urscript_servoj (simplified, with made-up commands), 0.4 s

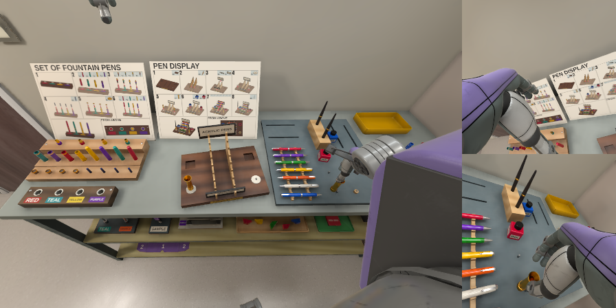R joints -17 36 26 128 12 -87 61, 278 -467 109, 1 0 -100, 50 -86 0, 33, tips 15 23 124, 24 71 126, 6 71 126, -10 40 66. L joints 109 11 -53 71 50 -105 45, 573 32 505, 0 0 -100, -100 0 0, 96, tips 15 12 123, 21 -106 124, 4 -106 125, -13 -107 122. Torso joints 519. Base. Head -21 50. Camera 99 -28 590, 60 -23 -77, -36 -93 0
right: servoj([-0.2947, 0.6367, 0.4568, 2.2278, 0.2084, -1.5229, 1.0658])
right: rq_move(167)
right: set_thumb([0.015, 0.023, 0.124])
right: set_index([0.024, 0.071, 0.126])
right: set_middle([0.006, 0.071, 0.126])
right: set_ring([-0.010, 0.040, 0.066])
left: servoj([1.8946, 0.1940, -0.9195, 1.2433, 0.8805, -1.8291, 0.7792])
left: rq_move(0)
left: set_thumb([0.015, 0.012, 0.123])
left: set_index([0.021, -0.106, 0.124])
left: set_middle([0.004, -0.106, 0.125])
left: set_ring([-0.013, -0.107, 0.122])
set_torso([0.519])
set_base([0.000, 0.000, 0.0000])
set_head([-0.3671, 0.8728])

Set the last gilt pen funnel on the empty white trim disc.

right: servoj([-0.3350, 0.6337, 0.4823, 2.2266, 0.2080, -1.5063, 1.0759])
right: rq_move(166)
right: set_thumb([0.015, 0.022, 0.124])
right: set_index([0.023, 0.071, 0.126])
right: set_ring([-0.010, 0.040, 0.065])
left: servoj([1.8933, 0.1939, -0.9204, 1.2432, 0.8799, -1.8284, 0.7792])
set_head([-0.3658, 0.8712])
